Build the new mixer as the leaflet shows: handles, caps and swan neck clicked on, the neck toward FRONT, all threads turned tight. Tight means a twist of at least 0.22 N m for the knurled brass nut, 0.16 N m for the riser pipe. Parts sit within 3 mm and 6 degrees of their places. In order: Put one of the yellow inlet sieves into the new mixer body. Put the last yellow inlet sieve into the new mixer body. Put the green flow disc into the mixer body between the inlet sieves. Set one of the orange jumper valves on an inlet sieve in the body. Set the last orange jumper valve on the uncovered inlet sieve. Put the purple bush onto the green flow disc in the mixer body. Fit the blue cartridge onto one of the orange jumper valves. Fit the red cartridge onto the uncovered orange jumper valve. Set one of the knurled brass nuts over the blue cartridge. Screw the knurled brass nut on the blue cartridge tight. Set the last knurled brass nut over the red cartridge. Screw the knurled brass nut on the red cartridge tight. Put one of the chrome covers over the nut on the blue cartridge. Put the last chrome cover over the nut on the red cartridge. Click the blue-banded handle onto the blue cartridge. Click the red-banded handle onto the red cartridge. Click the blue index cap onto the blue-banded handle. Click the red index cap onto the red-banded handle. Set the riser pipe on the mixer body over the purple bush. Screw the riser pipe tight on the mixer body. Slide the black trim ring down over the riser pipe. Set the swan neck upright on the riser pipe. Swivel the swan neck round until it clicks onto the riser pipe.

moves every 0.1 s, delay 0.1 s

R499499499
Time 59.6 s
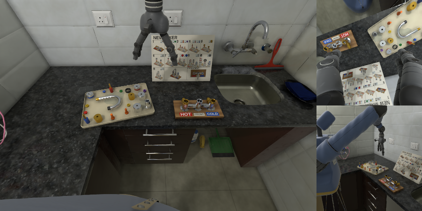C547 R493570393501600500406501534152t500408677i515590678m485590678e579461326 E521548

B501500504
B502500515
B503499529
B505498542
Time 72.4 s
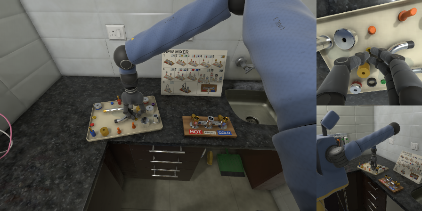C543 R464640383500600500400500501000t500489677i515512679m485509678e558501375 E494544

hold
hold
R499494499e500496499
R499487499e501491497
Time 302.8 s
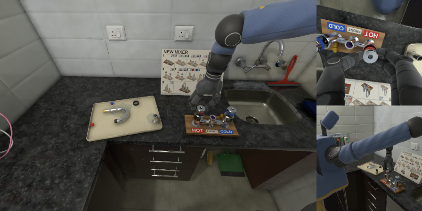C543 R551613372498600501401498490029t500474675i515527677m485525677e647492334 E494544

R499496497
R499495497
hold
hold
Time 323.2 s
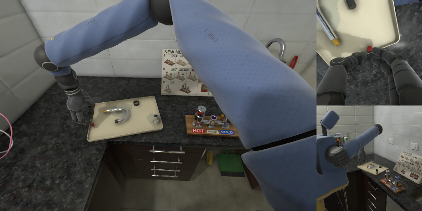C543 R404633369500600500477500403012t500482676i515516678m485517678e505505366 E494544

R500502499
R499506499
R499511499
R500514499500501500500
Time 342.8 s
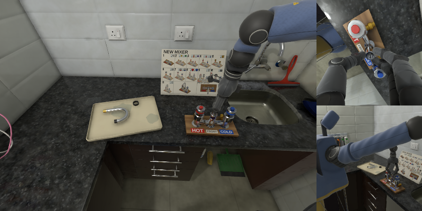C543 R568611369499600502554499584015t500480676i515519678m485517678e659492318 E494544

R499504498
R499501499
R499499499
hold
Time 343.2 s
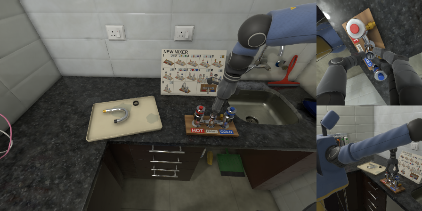C543 R568613369499600502554499584015t500480676i515519678m485517678e660495319 E494544

hold
R499499499
R499500499500502500500
R499500499500514500500
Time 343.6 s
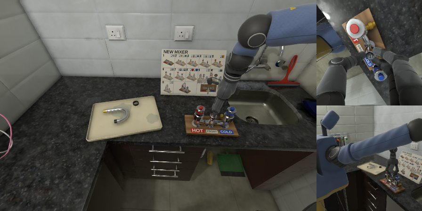C543 R568614369499600502554499584015t500480676i515519678m485517678e660495320 E494544

R498499499500528500500
R498499499500539500500e499502502
R498499500500544500500
R498498500500546500500e498501503
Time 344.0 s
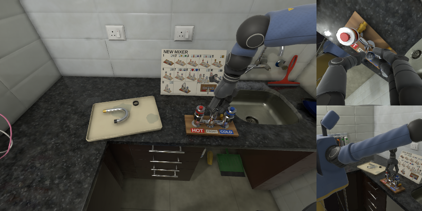C543 R568614369500600502585499552015t500480676i515518678m485517678e659495321 E494544

R498497500500546500500
R498498500500547500500
R499497500500548500500e499502502
R499497500500548500500
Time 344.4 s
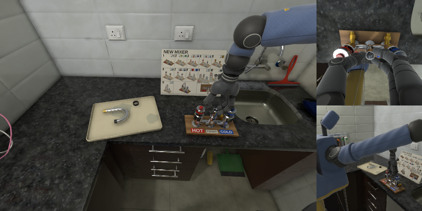C543 R568614370501600502597499476015t500480676i515518678m485517678e658495323 E494544

R499498500500548499500e499502503
R500498500500548499500
R500497500500549500500e500503501
R500497500501549500500
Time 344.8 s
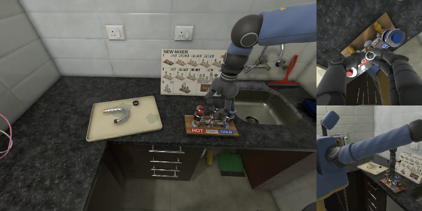C543 R568614370503600500557498418015t500480676i515518678m485517678e657496324 E494544

R501498500501548500500e502504499
R501498500500548500500
R501497499500549500500
R501498499500549500500e504505498
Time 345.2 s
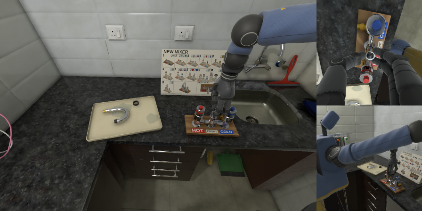C543 R569614371502600499497499400015t500480676i515518678m485517678e658497324 E494544

R501498499500548500500
R501497498500548500500
R501498498500549500500e504507497
R501498498499549500500
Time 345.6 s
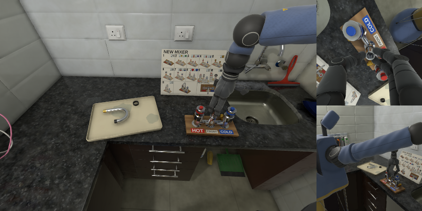C543 R569614370501600498424499434015t500480676i515518678m485518678e660500323 E494544

R500497498500548500500e505506496
R500497498500548500500
R500497497500548500500e506506495
R500498497500549500500
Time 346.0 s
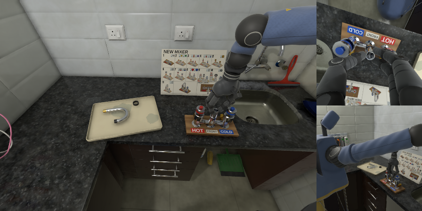C543 R569614370499600498400499501015t500480676i515519678m485518678e661501322 E494544

R499497497500549500500e505506496
R499497497500548500500
R499498497500547500500e505505496
R499497498500547500500
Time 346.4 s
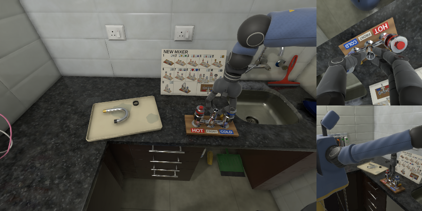C543 R569614369498600499426499567015t500480676i515519678m485518678e663503321 E494544

R498497498500546500500e505505497
R498498498500545500500
R498497498500542500500e503503498
R498497498500535500500
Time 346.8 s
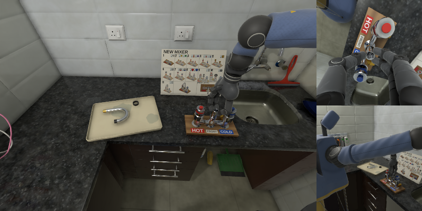C543 R569614369498600501483499599015t500480676i515519678m485517678e663504321 E494544

R499497498500521500500
R499497499
hold
hold
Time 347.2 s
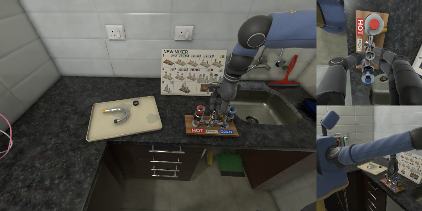C543 R569614369498600501501499600015t500480676i515519678m485517678e663505321 E494544

R499497499500499500500t500507497i500494498m500495498
R499497499500498500500t500499500i500499500m500499500
R499497499500497500500t500498500i500502500m500502500
R499497498500494500500t500498500i500503500m500503500
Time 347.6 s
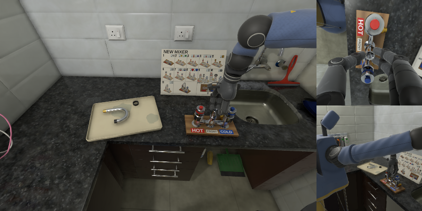C543 R569614369498600501499499600018t500478676i515520678m485518678e663505321 E494544

R499497499500482500500t500497500i500503500m500504500e502499497
R500498499500470500500
R500498500500461499500t500499500e500498500
R500498500500455499500m500502500
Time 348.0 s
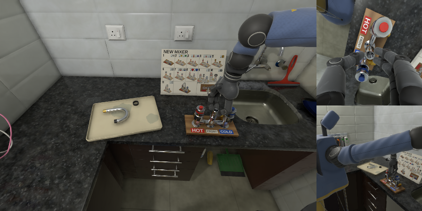C543 R569614369498600500460499591024t500475677i515523678m485522678e663504321 E494544

R499498500501453499500e497497501
R499498499501453499500i500501500
R499497499501453499500t500499500
R499498500501453499500e499498500
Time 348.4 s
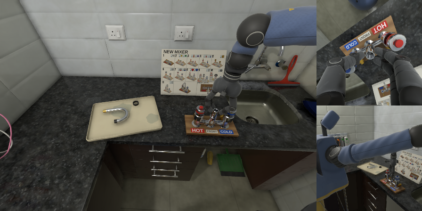C543 R569613370499600500410500543025t500476676i515523678m485523678e662502322 E494544

R500499500500452499500
R499498500500452499500e500498500
R499498500500452500500
R499498500500453500500e500499499
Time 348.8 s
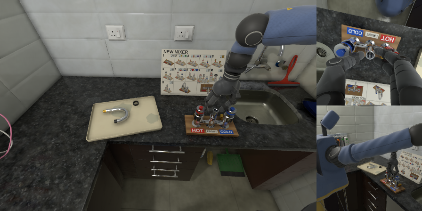C543 R569613370500600500404500473026t500475676i515524678m485523678e661501322 E494544

R499499500501453500500
R498498500501453500500e499499499
R497498500500452500500
R497498500500452499500e499498501
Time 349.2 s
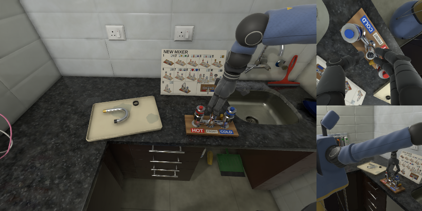C543 R569613371500600500445500417026t500475676i515524678m485523678e660499322 E494544

R498499499500453499500
R498499499500453500500e502499498
R498499498500452500500
R498498498500452500500e501499498
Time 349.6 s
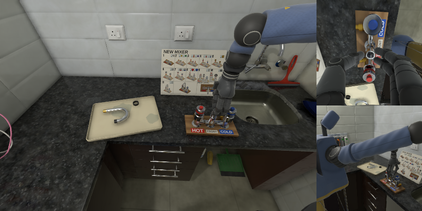C543 R568613371500600500504500400026t500475676i515524678m485523678e659498323 E494544

R498498499500453500500
R498498499500453500500e502499498
R498499498501453500500
R498499498501452500500e501499498
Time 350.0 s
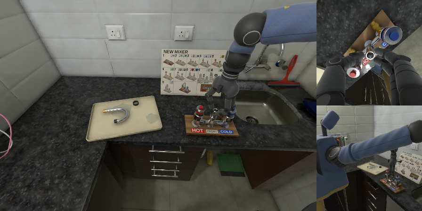C543 R568613371500600500575500433026t500475676i515524678m485523678e659497322 E494544

R498500498500453500500
R498499498500453500500e500500499
R499500497500453500500t500501500i500497500m500497500
R500500497500456500500t500505500i500494500m500494500e501500498
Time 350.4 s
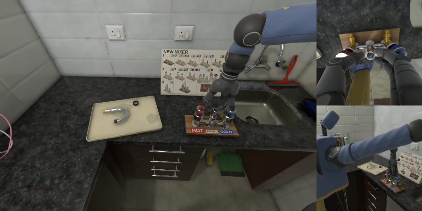C543 R568614370500600500600500498026t500475676i515523678m485523678e658496322 E494544

R500501498500461500500
R499499499500473500500t500505500i500494499m500494499
R498499499500487500500t500501500i500498499m500498499
R498499499500506500500t500506498i500494498m500495498
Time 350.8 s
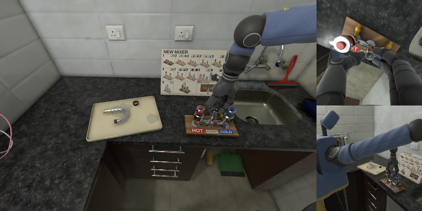C543 R568614370500600500592500538018t500478677i515519679m485519679e658495322 E494544

R498499500500524500500t500510496i500491497m500492497e502502499
R499499500501537500500t500512495i500490496m500489496
R499498500501544500500
R499498500500548500500t500512495i500490496m500488496e502505500
